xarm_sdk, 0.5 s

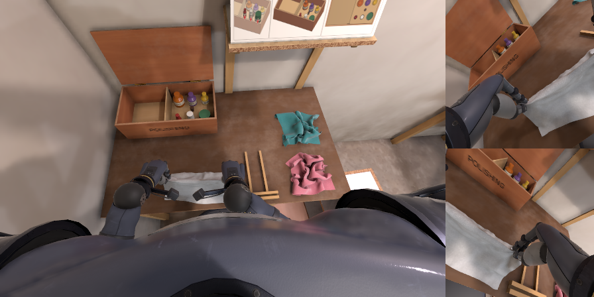R 287 -40 115, 1 0 -100, 100 -4 1, 0, tips 15 39 125, 24 50 126, 6 51 126, -10 43 56, -22 42 51. L 313 185 115, 1 -1 -100, -98 18 -1, 0, tips 14 -34 125, 24 -46 124, 6 -50 126, -10 -43 56, -22 -42 51. Base. Head -6 66. Camera 109 -6 781, 41 -4 -91, -10 -100 0
right.set_servo_cartesian([287.4, -40.4, 114.8, 179.3, -0.1, 87.5])
right.set_gripper_position(0)
right.move_thumb(14.9, 38.9, 124.9)
right.move_index(23.6, 50.5, 125.8)
right.move_middle(5.8, 51.5, 125.6)
right.move_ring(-9.8, 43.0, 55.6)
right.move_little(-21.7, 41.9, 50.7)
left.set_servo_cartesian([312.5, 184.9, 115.1, -179.3, -0.2, -100.2])
left.set_gripper_position(0)
left.move_thumb(13.9, -34.5, 125.4)
left.move_index(23.5, -46.3, 124.3)
left.move_middle(6.5, -50.2, 125.6)
left.move_ring(-9.6, -42.5, 56.0)
left.move_little(-21.7, -41.9, 51.2)
base.move(0.0, 0.0, 0.0)
head.move(-5.7, 65.8)

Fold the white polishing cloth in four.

right.set_servo_cartesian([283.3, -40.2, 163.0, 179.7, -0.1, 92.7])
right.move_thumb(16.2, 51.3, 121.0)
right.move_index(21.7, 43.6, 123.8)
right.move_middle(5.7, 47.0, 123.5)
right.move_ring(-10.0, 42.7, 56.0)
right.move_little(-21.4, 41.9, 50.7)
left.set_servo_cartesian([288.9, 187.5, 162.4, -180.2, -0.2, -95.7])
left.move_thumb(15.6, -50.1, 120.6)
left.move_index(21.9, -42.2, 122.1)
left.move_middle(5.4, -44.1, 122.2)
left.move_ring(-9.7, -42.8, 55.9)
left.move_little(-21.4, -41.9, 51.2)
base.move(0.1, 0.0, 0.0)
